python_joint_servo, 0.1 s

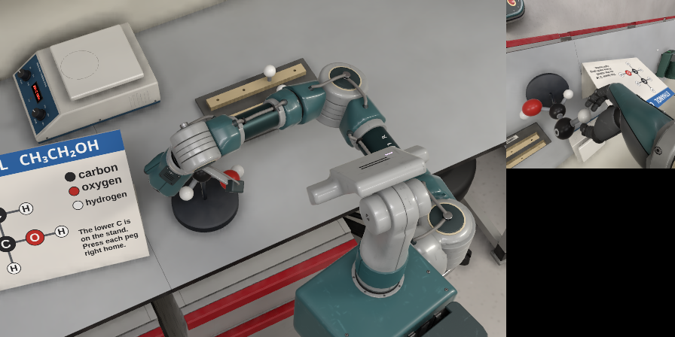R joints 90 14 -77 103 64 -96 -28, 525 66 222, 59 -49 -64, 0 80 -60, 34, tips 15 22 124, 24 71 126, 6 70 125, -10 41 60, -22 41 54. Torso joints 741. Camera -275 477 1528, 45 -33 -83, -61 -79 -1
arm.servo_j([1.565, 0.241, -1.339, 1.797, 1.121, -1.673, -0.481])
arm.gripper.move(0.034)
arm.move_thumb(0.015, 0.022, 0.124)
arm.move_index(0.024, 0.071, 0.126)
arm.move_middle(0.006, 0.070, 0.125)
arm.move_ring(-0.010, 0.041, 0.060)
arm.move_little(-0.022, 0.041, 0.054)
torso.move(0.741)

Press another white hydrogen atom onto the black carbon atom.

arm.servo_j([1.571, 0.229, -1.336, 1.794, 1.125, -1.681, -0.473])
arm.gripper.move(0.039)
arm.move_thumb(0.015, 0.019, 0.125)
arm.move_index(0.024, 0.074, 0.126)
arm.move_middle(0.007, 0.075, 0.125)
arm.move_ring(-0.010, 0.039, 0.064)
arm.move_little(-0.021, 0.039, 0.059)
